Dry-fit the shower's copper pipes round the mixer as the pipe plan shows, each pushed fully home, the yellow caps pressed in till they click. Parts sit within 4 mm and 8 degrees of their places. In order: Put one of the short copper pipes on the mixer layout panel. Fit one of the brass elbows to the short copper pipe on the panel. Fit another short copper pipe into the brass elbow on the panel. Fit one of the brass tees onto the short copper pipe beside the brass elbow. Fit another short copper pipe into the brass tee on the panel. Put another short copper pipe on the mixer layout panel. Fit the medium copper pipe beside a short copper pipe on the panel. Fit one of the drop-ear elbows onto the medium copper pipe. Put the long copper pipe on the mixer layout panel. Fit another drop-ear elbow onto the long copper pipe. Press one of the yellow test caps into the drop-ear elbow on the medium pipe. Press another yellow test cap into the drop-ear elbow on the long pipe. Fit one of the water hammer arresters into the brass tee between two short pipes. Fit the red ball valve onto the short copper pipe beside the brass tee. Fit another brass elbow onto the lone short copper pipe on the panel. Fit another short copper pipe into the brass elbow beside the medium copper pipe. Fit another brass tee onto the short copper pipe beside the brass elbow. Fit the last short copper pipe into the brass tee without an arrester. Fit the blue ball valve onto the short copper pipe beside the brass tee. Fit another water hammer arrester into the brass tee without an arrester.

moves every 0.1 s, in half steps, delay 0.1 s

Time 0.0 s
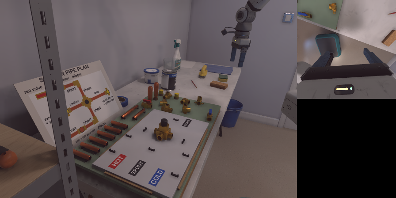C524 R617564516501600500504500600110e647441456

hold
B502500504
B506500514
B511500529
B516501548
R497500499 B521501565
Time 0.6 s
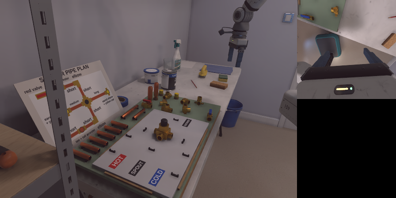C524 R609564513500600500501500600110e642441455

R497500499 B526502582
R495500498 B530502594
B532503605
R499500498 B533503611
R499500496500498500500 B532504615
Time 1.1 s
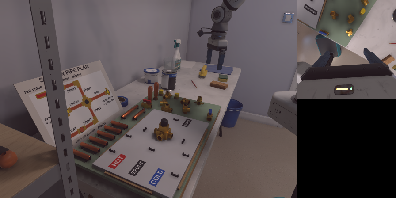C524 R574564494500600501479500598110e619441444

B530505613
B527507605
B524508592
B520510575
R503500501 B516511553
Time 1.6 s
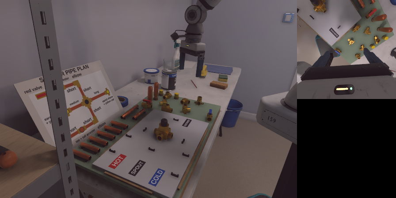C524 R543564464500600501452500588110e600441428

R501500504500502500500 B509511531
hold
R502500506
hold
R500500500
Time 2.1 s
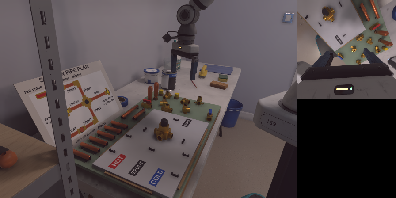C524 R538564458500600501448500585110e596441425

hold
hold
hold
hold
R488502496500506500500 B500500500
R471508492500514500460
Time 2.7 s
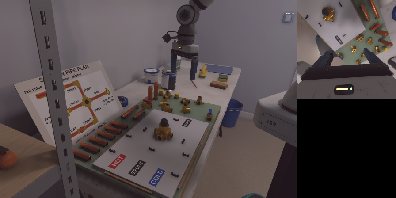C524 R537564457500600501449499586110e596441425

R442530483500526500460
R423554478498536501460
R407572473498546501460
R394580469500550500460
R389584467500552500460
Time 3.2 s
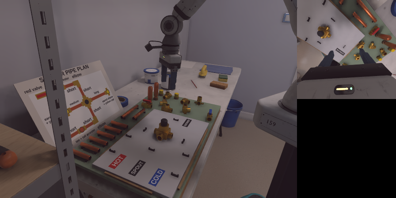C524 R518577452501600500479500598075e577452427

R389584467501552502460
R389584467501552502461
R389582467501552502500
R394580469499550503500
R404572472499546503500
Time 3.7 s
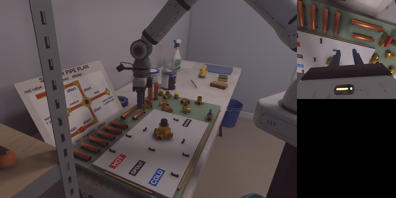C524 R490598443500600500523499597030e554474426

R421560476501538502500
R438548483501530502500
R459534488499520503500
R476522494499512503500
R490510497
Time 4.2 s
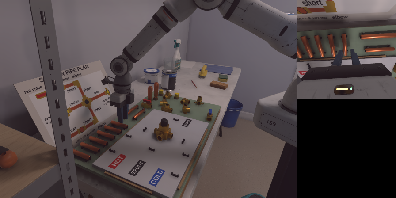C524 R477610439500600500545500589027e545489425

hold
R500500500500500500500
hold
hold
R502510499
R504522499
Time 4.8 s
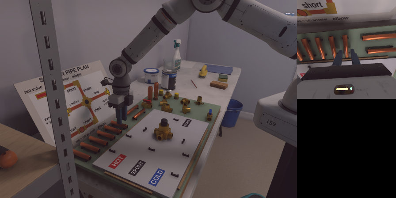C524 R476611439499600500546500589027e544490425

R501526497
R499522498
hold
hold
hold
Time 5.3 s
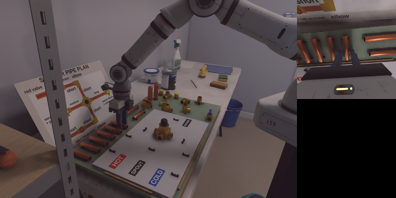C524 R476615439500600500546500589027e543493425

R500500500500500500474
hold
hold
hold
hold
hold
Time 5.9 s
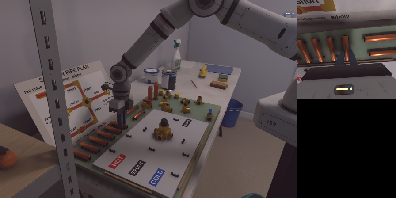C524 R476615439500600500546500589015e543493425

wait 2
R503488501
R504474500
R517458494
R534452487
R563456474501500497500
R587466465
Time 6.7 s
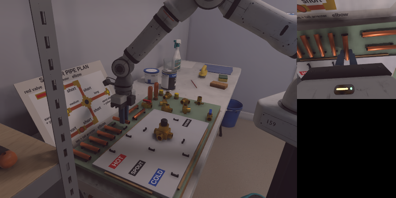C524 R481607437499600500546500589015e548482423

R595476462499500498500
R586482468
R567494475
R551510481
R530532489
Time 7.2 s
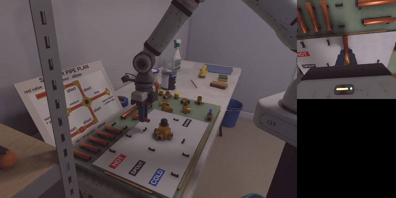C524 R501603429500600500546500589015e556469419

R513546495499500498500
R504542499
R500528500
R500516500
R500510500
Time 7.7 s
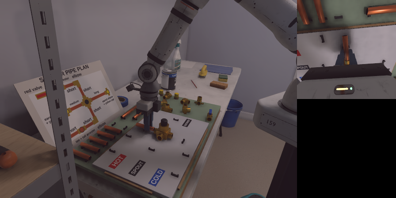C524 R504611428501600500546500589015e552474420

hold
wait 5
R502502499
R505502496
R509500495
R512500493
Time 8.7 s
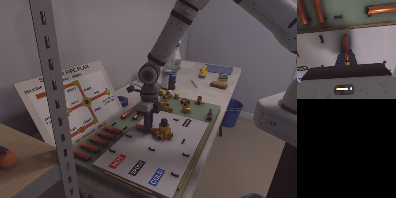C524 R504612428501600500546500589015e553474419

R511502494
R511502494
R511502494
R511502496
R513502495
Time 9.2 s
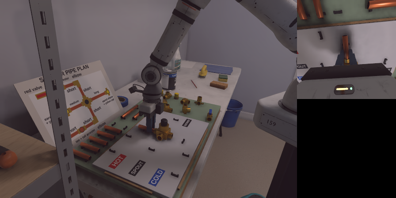C524 R507612426500600500546500589015e553473419

R511502496
hold
hold
R504500499499500498514
R504500499499500498509
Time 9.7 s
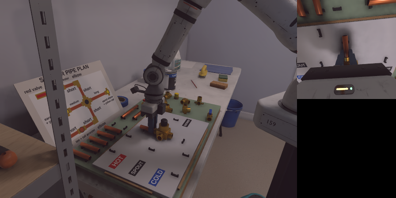C524 R508612426500600500546500589016e554472419

hold
hold
hold
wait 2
R500486500
R501472504
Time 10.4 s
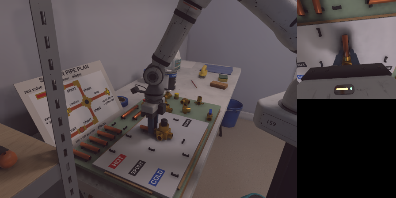C524 R508611426501600500546500589024e554472419

R508460516500502500500
R519462533500504500525
R534474562500504500500
R550490588500506500500
R561500610500508500500
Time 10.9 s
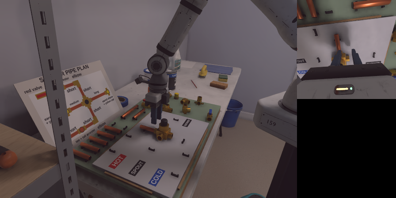C524 R514604437501600500548500588042e561466425

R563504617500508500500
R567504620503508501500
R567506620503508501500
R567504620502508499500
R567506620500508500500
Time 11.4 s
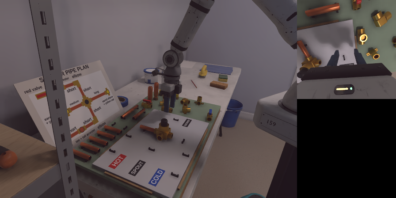C524 R531605467500600500554500584049e570465444

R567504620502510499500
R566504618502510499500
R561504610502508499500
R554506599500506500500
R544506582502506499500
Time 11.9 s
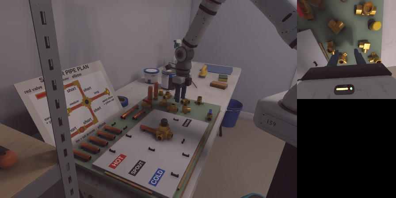C524 R546607495500600500560500580049e580468460

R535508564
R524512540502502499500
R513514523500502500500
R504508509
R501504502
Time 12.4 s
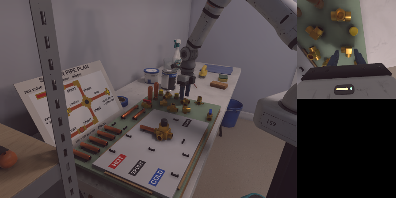C524 R552609505500600500562500578049e583472467

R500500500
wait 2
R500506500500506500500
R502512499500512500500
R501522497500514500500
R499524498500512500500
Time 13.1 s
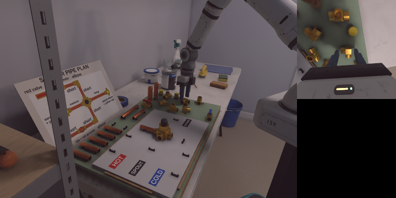C524 R552611504500600500566500575049e583473468

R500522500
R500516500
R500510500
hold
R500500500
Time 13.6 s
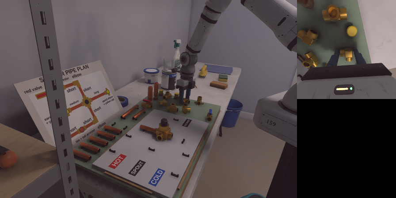C524 R552615504500600500569500572049e581476469

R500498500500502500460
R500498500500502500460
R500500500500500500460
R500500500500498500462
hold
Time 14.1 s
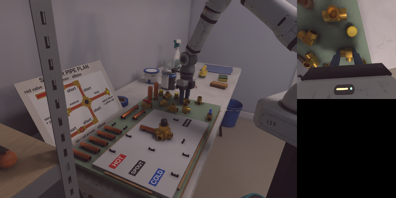C524 R552615504500600500569500572038e581476469

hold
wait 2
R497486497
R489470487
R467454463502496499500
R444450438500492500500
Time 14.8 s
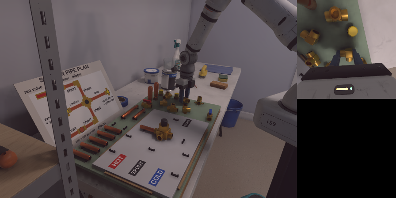C524 R550611503500600500569500572038e581472465

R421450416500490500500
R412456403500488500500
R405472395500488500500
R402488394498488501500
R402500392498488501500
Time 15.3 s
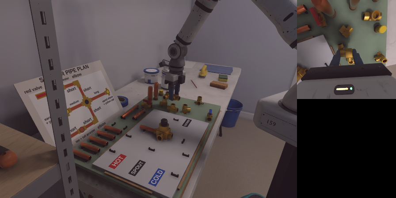C524 R530602480500600501562499578038e571466448

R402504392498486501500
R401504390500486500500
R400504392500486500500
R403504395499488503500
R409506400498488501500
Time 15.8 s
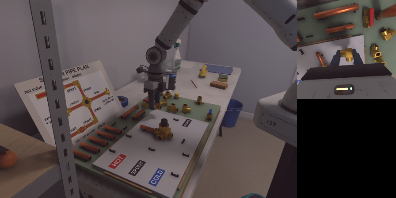C524 R505602454501600501552498585038e558471431

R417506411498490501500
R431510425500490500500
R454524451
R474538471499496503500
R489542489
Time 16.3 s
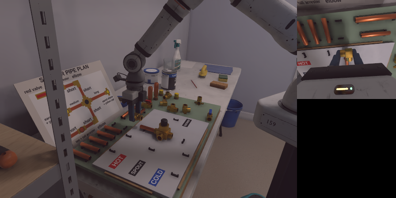C524 R489606435501600501546499589038e549480422

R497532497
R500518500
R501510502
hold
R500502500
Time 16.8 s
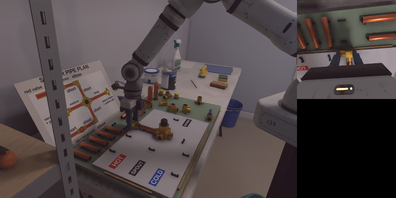C524 R488612434500600500546500589038e548483422

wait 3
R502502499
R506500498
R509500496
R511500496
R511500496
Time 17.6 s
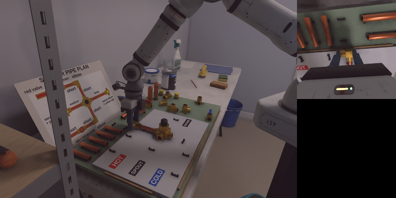C524 R489612434499600500546500589038e548482422

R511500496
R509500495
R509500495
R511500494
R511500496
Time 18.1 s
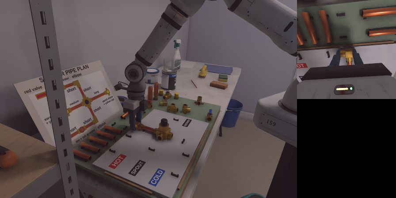C524 R492612432500600500545500589038e549481422

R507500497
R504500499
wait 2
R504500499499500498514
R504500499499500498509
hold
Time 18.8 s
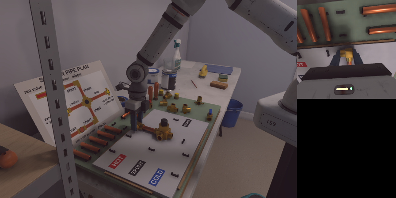C524 R492612432500600500545500589041e549480421

R500498500
hold
hold
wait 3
R500484500
R498466501
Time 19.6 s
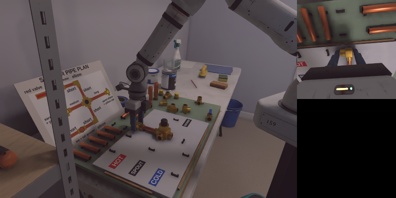C524 R493612432500600500545500589047e549480421

R489450498
R473450495500500500480
R441470490
R414498487
R411524486
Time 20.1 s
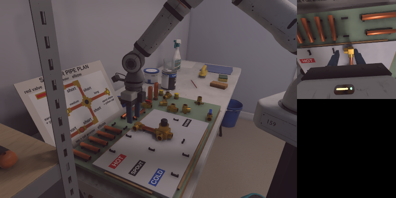C524 R485603431500600500546500589042e549480419

R425536488
R454534492501502502500
R475526497
R491514499
hold
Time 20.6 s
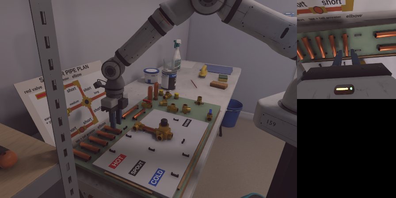C524 R471610429500600501546499589027e542492418

hold
hold
hold
R501512502500498500500
R501522502
R501528502
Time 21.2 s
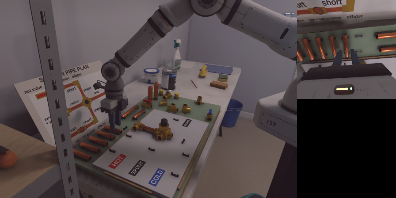C524 R471612429500600501546499589027e542493419

R500522500
hold
hold
hold
R500500500500500500474
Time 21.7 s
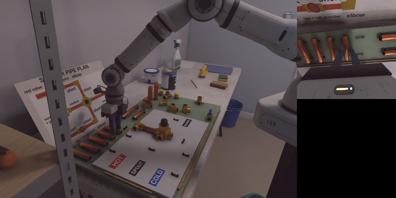C524 R471615429500600501546499589027e541495419

hold
hold
hold
hold
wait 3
R502488499500498500500
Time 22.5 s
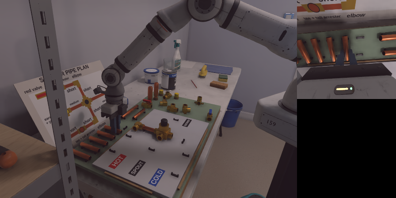C524 R471615429500600501546499589015e541495419

R504476499500492500500
R507468497500480500500
R512470493500464500500
R520476490500442500500
R527478486499424498500
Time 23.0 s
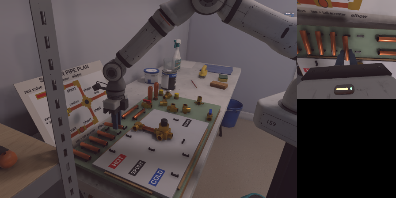C524 R473609428500600501523499597015e543489418

R533480485499412498500
R534480483501404497500
R534480483502402499500
R532482484500404500500
R529486487499414498500
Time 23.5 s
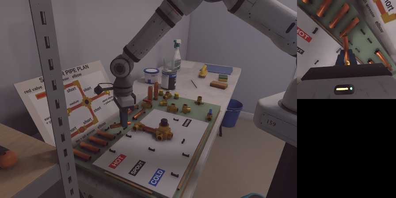C524 R482604423500600501446499584015e548481415

R526492488499426498500
R522502490502442499500
R516510492500454500500
R511526496500470500500
R506540498500484500500
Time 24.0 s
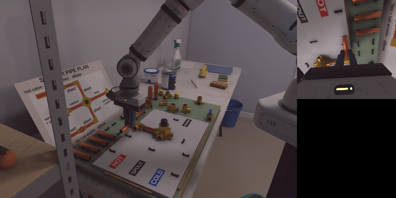C524 R486606421500600502413500549015e549478414

R504540499
R500528500500498500500
R500514500
R500508500
R500504500
